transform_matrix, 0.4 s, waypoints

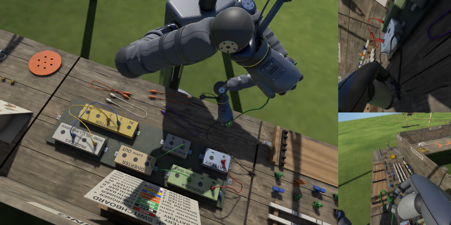R 514 -154 700, -12 66 -74, 98 18 0, 2, tips 18 35 124, 19 59 126, 7 46 62, -10 43 56, -22 42 50. L 439 5 52, 29 37 -88, -82 57 -3, 2, tips 16 -34 124, 16 -57 125, 6 -45 63, -10 -43 55, -22 -42 51. Base. Camera 613 -564 1081, -33 28 -90, 50 86 9
right matrix: -0.131 0.984 -0.124 0.514 0.727 0.180 0.662 -0.154 0.674 -0.003 -0.739 0.700; gripper: 0.002; thumb: 0.018 0.035 0.124; index: 0.019 0.059 0.126; middle: 0.007 0.046 0.062; ring: -0.010 0.043 0.056; little: -0.022 0.042 0.050
left matrix: -0.496 -0.819 0.290 0.439 -0.733 0.574 0.366 0.005 -0.466 -0.031 -0.884 0.052; gripper: 0.002; thumb: 0.016 -0.034 0.124; index: 0.016 -0.057 0.125; middle: 0.006 -0.045 0.063; ring: -0.010 -0.043 0.055; little: -0.022 -0.042 0.051
base: 0.000 0.000 0.000

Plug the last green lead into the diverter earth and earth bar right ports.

right matrix: -0.129 0.984 -0.124 0.513 0.726 0.179 0.664 -0.154 0.675 -0.004 -0.737 0.700; gripper: 0.000; thumb: 0.020 0.059 0.115; index: 0.020 0.035 0.115; ring: -0.010 0.042 0.056; little: -0.021 0.041 0.051
left matrix: -0.442 -0.782 0.439 0.443 -0.574 0.623 0.532 0.015 -0.690 -0.017 -0.724 0.032; gripper: 0.000; thumb: 0.018 -0.054 0.116; index: 0.020 -0.036 0.115; middle: 0.006 -0.045 0.062; ring: -0.011 -0.044 0.055
